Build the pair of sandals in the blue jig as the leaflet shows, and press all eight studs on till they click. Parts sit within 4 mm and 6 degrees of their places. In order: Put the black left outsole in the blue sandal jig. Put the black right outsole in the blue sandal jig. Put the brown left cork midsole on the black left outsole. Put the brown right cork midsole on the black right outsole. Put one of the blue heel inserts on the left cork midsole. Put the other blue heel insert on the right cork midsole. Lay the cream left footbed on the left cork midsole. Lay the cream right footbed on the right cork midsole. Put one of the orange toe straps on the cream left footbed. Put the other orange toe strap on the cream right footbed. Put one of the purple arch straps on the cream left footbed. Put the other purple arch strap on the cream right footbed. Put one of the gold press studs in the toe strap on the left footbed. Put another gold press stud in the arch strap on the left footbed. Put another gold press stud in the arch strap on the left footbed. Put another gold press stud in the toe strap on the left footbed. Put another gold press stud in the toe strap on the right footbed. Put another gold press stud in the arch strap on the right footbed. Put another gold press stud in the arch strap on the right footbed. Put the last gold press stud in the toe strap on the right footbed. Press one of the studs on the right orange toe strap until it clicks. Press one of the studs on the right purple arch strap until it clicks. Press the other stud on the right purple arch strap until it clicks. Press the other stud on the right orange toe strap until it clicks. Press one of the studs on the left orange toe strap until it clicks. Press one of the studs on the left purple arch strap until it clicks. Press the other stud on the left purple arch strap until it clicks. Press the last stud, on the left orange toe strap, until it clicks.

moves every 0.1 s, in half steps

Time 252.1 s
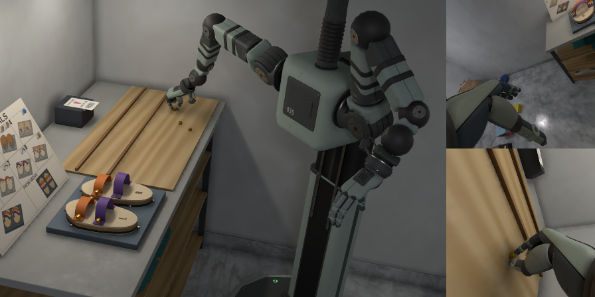C528 R475750805506594534402499519003t513528604i513549606m506537559r491534552e510645753 L592682531500600500583500556081t513510603i518411604m503410605r489410602e598589586

R501476488m500500497r500500498
R498452473
R490440437t501510497m500500497r500500498e486430462
R485442404t501507498i501492497r500501498e479422444
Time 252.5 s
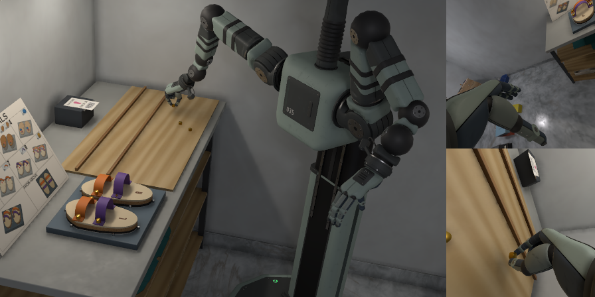C528 R474741795506594534402499519003t513528604i513549606m506537556r491534550e507636748 L592682531500600500583500556081t513510603i518411604m503410605r489410602e598589586

R482446384t501506499i501493498m500500498e472426427
R482454377t501508498i501492498
R481460376t501509497i501491497r500501499
R481462376t502510497i502490497m500501499
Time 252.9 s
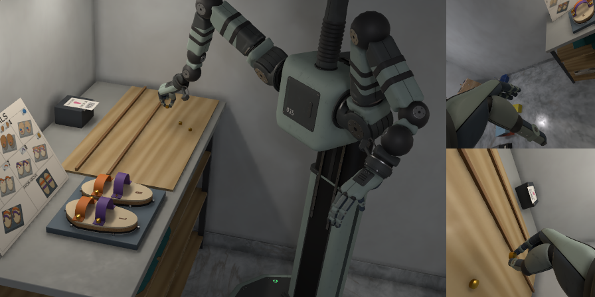C528 R469732769506594534402499519003t513528604i513549606m506537554r491535548e503621733 L592682531500600500583500556081t513510603i518411604m503410605r489410602e598589587

R482464374t501511496i502489496r500501499
R482466374r500501499
R482468374t501511497m500500499
R480470373t501509498i501490497r500500499
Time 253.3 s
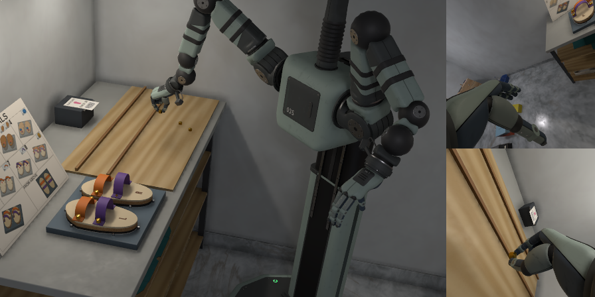C528 R464725741506594534402499519003t513528604i513549606m506538553r491536547e501612715 L592682531500600500583500556081t513510603i518411604m503410605r489410602e598589587

R480472373t501508498i501491497
R480476373t501508498i501492498
R479478374t501506498i501495498m500499502r500499501
R479478374i501494498r500499502
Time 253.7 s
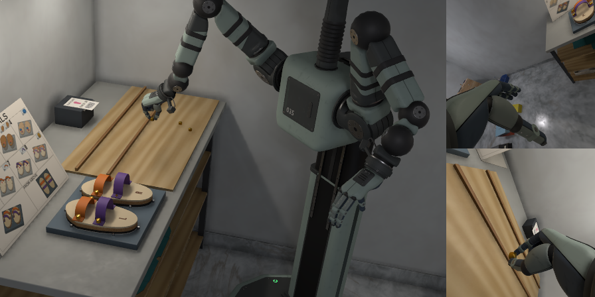C528 R460721717506594534402499519003t513528604i513549606m506538553r491536547e502609691 L592682531500600500583500556081t513510603i518411604m503410605r489410602e598589587

R479480372500500500500t501507498i501493498e520500410
R480484373t501506498i501494498
R479486372t501505499m500500501r500500501
R479488372t501506498i501493498
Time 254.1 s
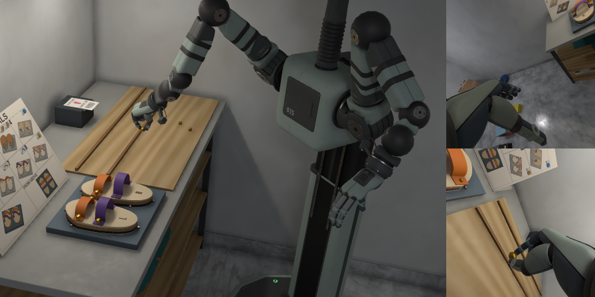C528 R455718689506594534402500519003t513528604i513549606m506537555r491535549e507609673 L592682531500600500583500556081t513510603i518411604m503410605r489410602e598589587

R479492372500500500500t501508498i501492498
R479496372t501509498i501491498
R479502372t500507498i501492498m500500499r500500499e507544440
R479508372t501508498i502491497e503554442
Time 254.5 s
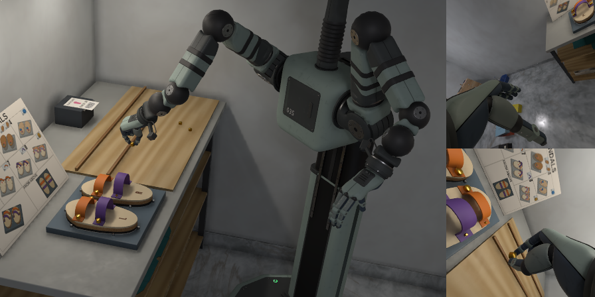C528 R450717660506594534402500519003t513528604i513549606m506537556r491535549e510616659 L592682531500600500583500556081t513510603i518411604m503410605r489410602e598589587

R479516374t501509497i502490496
R478526376t501510497i502489496m500501498r500501499
R478544386t501511496r500501499
R481562398
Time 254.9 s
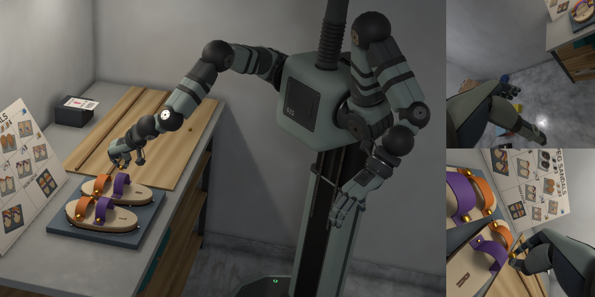C528 R445725631507594534402500519003t513528604i514549606m506538553r491536548e512633645 L592682531500600501583500556081t513510603i518411604m503410605r489410602e598589587

R489570432r500500499
R495564466t501510497
R497536490
R500510500
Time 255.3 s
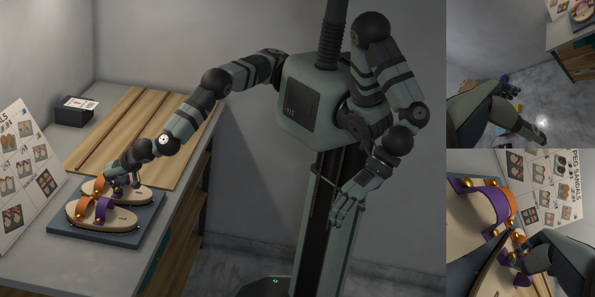C528 R444736623507594534402500519003t513528604i514549606m506538553r491536547e513652640 L592682531500600501583500556081t513510603i518411604m503410605r489410602e599589587

hold
hold
hold
hold
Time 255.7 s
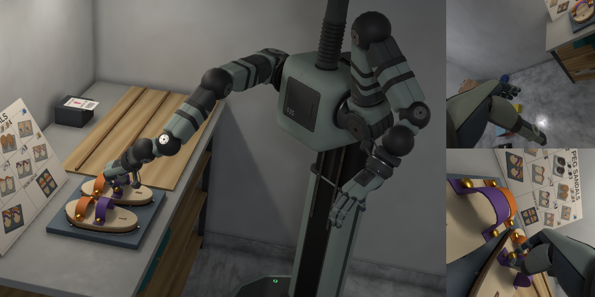C528 R444736623506594534402500519003t513528604i514549606m506538553r491536547e513652639 L592682531500600501583500556081t513510603i518411604m503410605r489410602e599589587

R498498506
R497498508
hold
hold
hold
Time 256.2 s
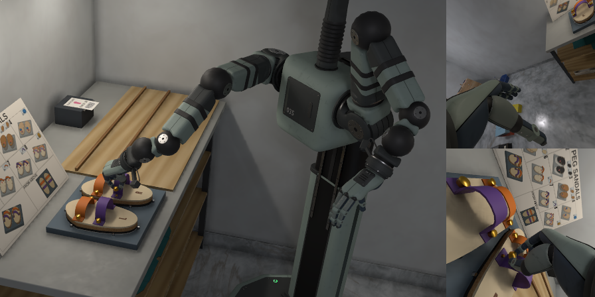C528 R444736624506594534402500519003t513528604i514549606m506538553r491536547e512652640 L592682531500600501583500556081t513510603i518411604m503410605r489410602e599589587

R502508504
R504516505
R502516507
R501514506
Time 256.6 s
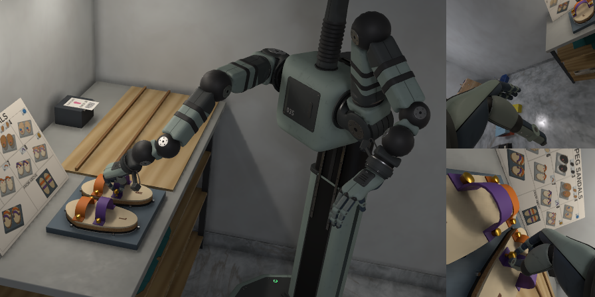C528 R444739624506594534402500519003t513528604i514549606m506538553r491536547e512654640 L592682531500600501583500556081t513510603i518411604m503410605r489410602e599589587

R500512503
R500510503
hold
hold
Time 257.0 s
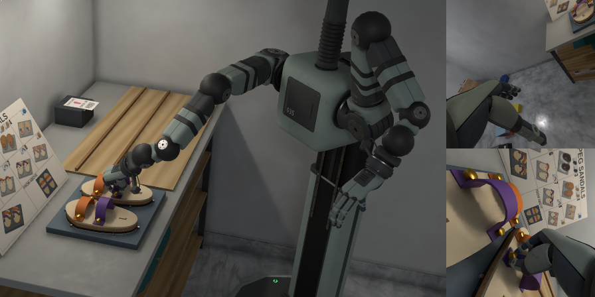C528 R444741624506594534402500519003t513528604i514549606m506538553r491536547e512656640 L592682531500600501583500556081t513510603i518411604m503410605r489410602e599589587

hold
hold
Rt502508498i501492498
Rt500503499i500498499
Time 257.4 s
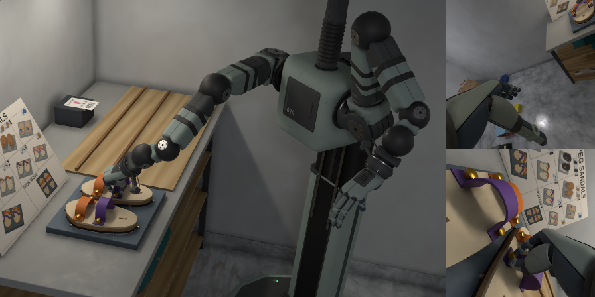C528 R444741624506594534402500519003t513528604i514548606m506538553r491536547e512656640 L592682531500600501583500556081t513510603i518411604m503410605r489410602e599589587

Rt499500500i500501500
Rt499500500
Rt500499500i500501500
Ri500501500
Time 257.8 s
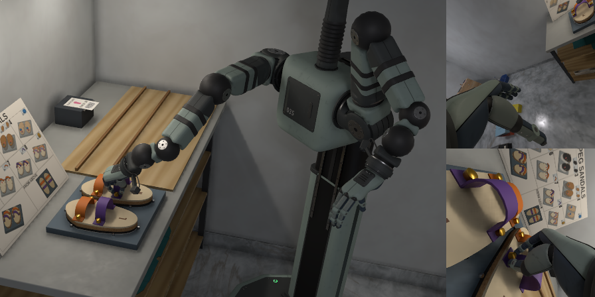C528 R444741624506594534402500519005t512526605i513550606m506538553r491536547e512656640 L592682531500600501583500556081t513510603i518411604m503410605r489410602e599589587

Rt500497500i499503500
Rt500493500i499508500m500499502r500499502
Rt500492499m500499503r500498505
Rt500495500m500499506r500498506
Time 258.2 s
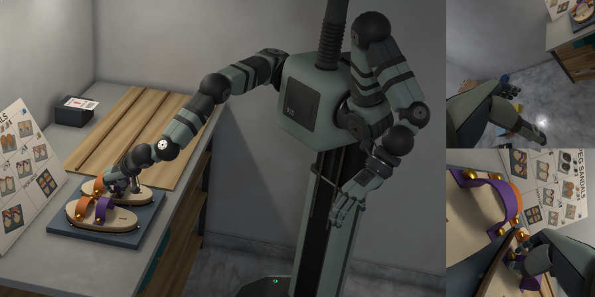C528 R444741624506594534402500519014t513521604i513556606m506537555r491535549e512656640 L592682531500600501583500556081t513510603i518411604m503410605r489410602e599589587

Rt500499500m500500504r500499505
Rt500502500i500500499r500500504
R502494504m499500502
R502472507t500502500
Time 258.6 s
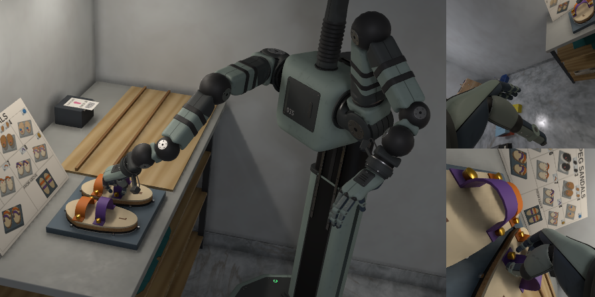C528 R444741624506594534402500519015t513520604i513557605m506537559r491534555e512656640 L592682531500600501583500556081t513510603i518411604m503410605r489410602e599589587

R502446517497502500500
R502428551m500500502
R502424587494500501500
R505438614492500501500m500500502
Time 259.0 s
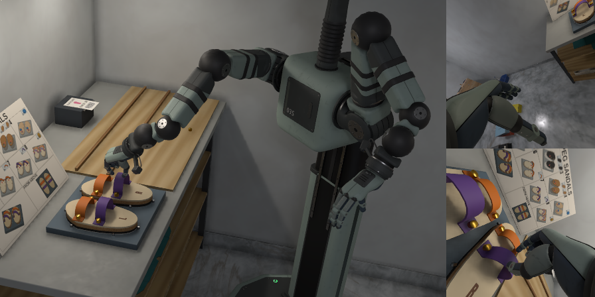C528 R444727634506595532402499520014t513521604i513558605m505536561r491534555e510636646 L592682530500600501583500556081t513510603i518411604m503410605r489410602e599589587

R508458629492500501500
R512474634493500500500m500500501
R515482634493500500500
R520490633492500501500
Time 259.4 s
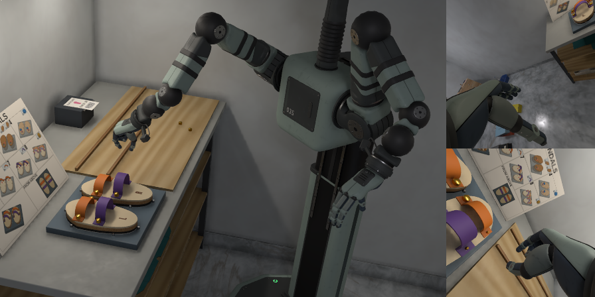C528 R446720661505597526402500519014t513521604i513558605m505536562r491534555e505618664 L592682531500600501583500556081t513510603i518411604m503410605r489410602e599589587

R524496635492500501500
R526500635492500501500
R528502633492500501500
R529506632492500501500
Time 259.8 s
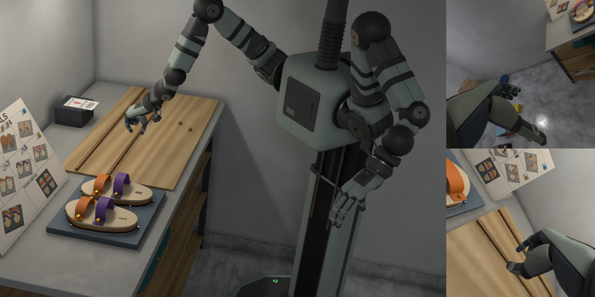C528 R451720689503598519402499519014t513521604i513558605m505536562r491534555e502610685 L592682531500600501583500556081t513510603i518411604m503410605r489410602e599589587

R532508631492500501500
R537512630492500501500
R541514628492500501500
R544518625492500501500e524508618
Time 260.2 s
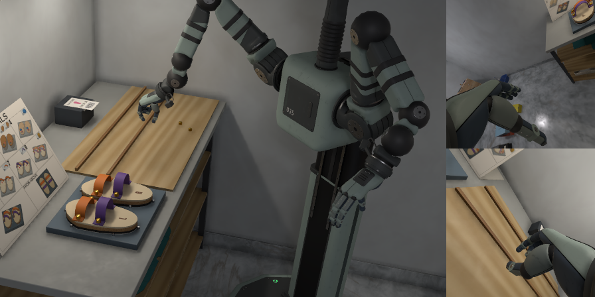C528 R458723717502599513402500519014t513521604i513558605m505536562r491534555e504608712 L592682531500600501583500556081t513510603i518411604m503410605r489410602e598589587

R546522625492500501500e519512584
R549526622492500501500e502522547
R547524618492500501500e493530540
R541520596494500501500e493534540
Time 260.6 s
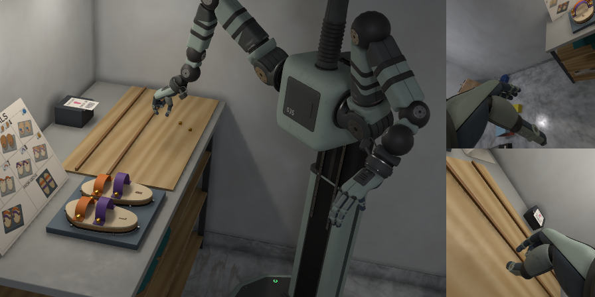C528 R468728743502600507402500520014t513521604i513558605m505536562r491534555e506612726 L592682531500600500583500556081t513510603i518411604m503410605r489410602e598589587

R533518572496500502500e489534532
R530516560496500502500e493532530
R528516559496500502500
R528520556496500502500
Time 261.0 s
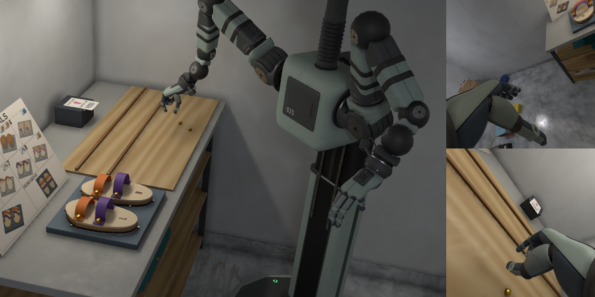C528 R474731756501600504402500519014t513521604i513558605m505536562r491534555e505619734 L592682531500600500583500556081t513510603i518411604m503410605r489410602e598589587

R528524553496500502500
R529526552496500502500
R529528552
R527536548497500500500
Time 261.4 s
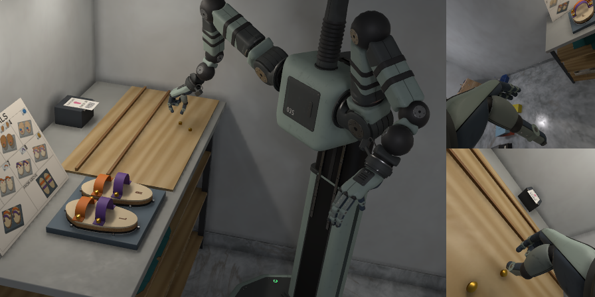C528 R480737768500600501402500519014t513521604i513558605m505536562r491534555e507628743 L592682531500600500583500556081t513510603i518411604m503410605r489410602e598589587

R524544538497502500500
R514530521
R505510506
hold
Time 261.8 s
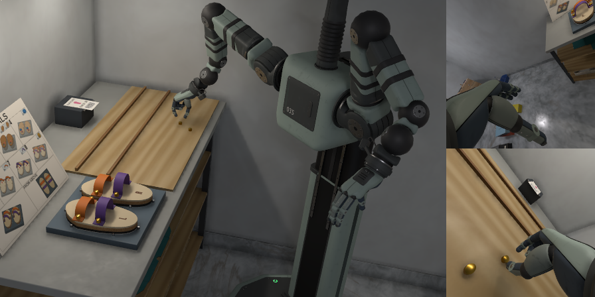C528 R483744775500600500402500520014t513521604i513558605m505536562r491534555e508635748 L592682531500600500583500556081t513510603i518411604m503410605r489410602e598589587

hold
R503498500
hold
R504500501
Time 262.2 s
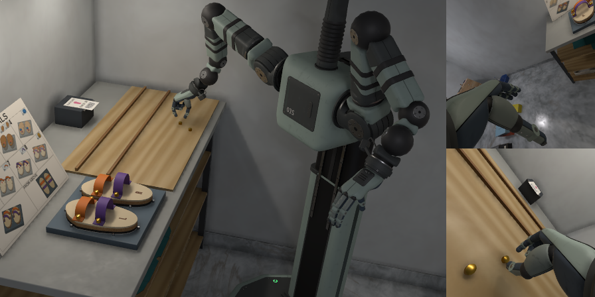C528 R483744774500600500402500520014t513521604i513558605m505536562r491534555e508635748 L592682531500600500583500556081t513510603i518411604m503410605r489410602e598589587

R506498499
R505498496
hold
hold
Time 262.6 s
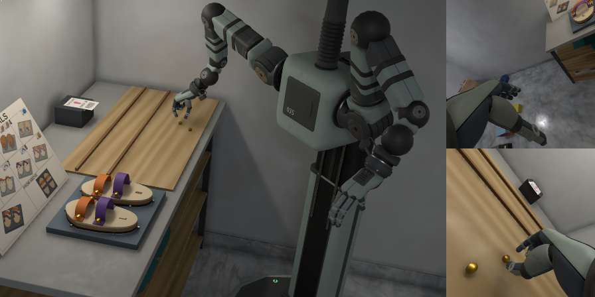C528 R484744774500600500402500520014t513521604i513558605m505536562r491534555e508635748 L592682531500600500583500556081t513510603i518411604m503410605r489410602e598589587

hold
R502516501499498502500
R502532501
R503532500
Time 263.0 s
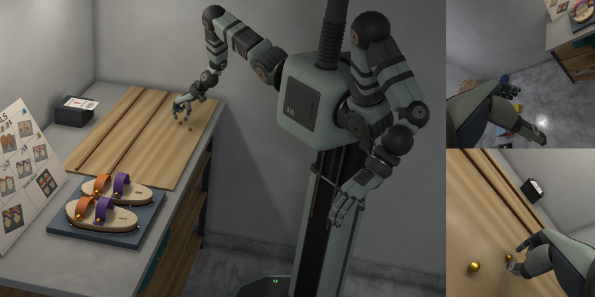C528 R484748774499600500402500519014t513521604i513558605m505536562r491534555e509638750 L592682531500600500583500556081t513510603i518411604m503410605r489410602e598589587

R503524500e496524505
R503512500
hold
R501502498500500500500t500503500i500498500
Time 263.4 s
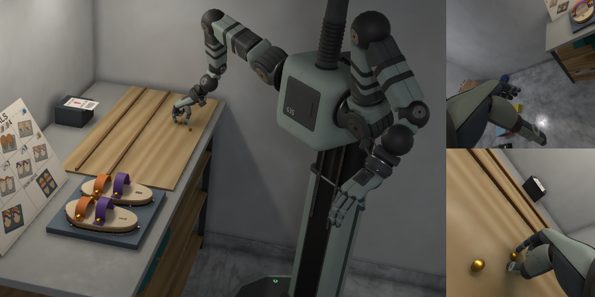C528 R484751774500600500402500519013t513521604i513558605m505536562r491534555e508641751 L592682531500600500583500556081t513510603i518411604m503410605r489410602e598589586

Rt501507499i501494499m500500498r500500498
Rt501509498i501492498m500500497
Rt501509498i501492498r500500498
R500500500t501509498i501495499m500500497r500500498
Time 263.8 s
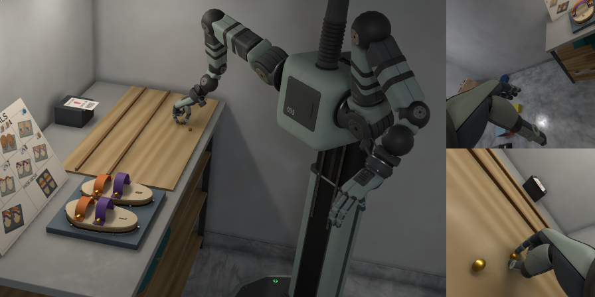C528 R484751774500600500402500519005t513526603i514551604m505536559r491534553e508641751 L592682531500600500583500556081t513510603i518411604m503410605r489410602e598589586

R502496501m500500497r500500498
Rt500506499i500496499r500500498
Ri500495499m500500497r500500498
Ri500494499r500500498
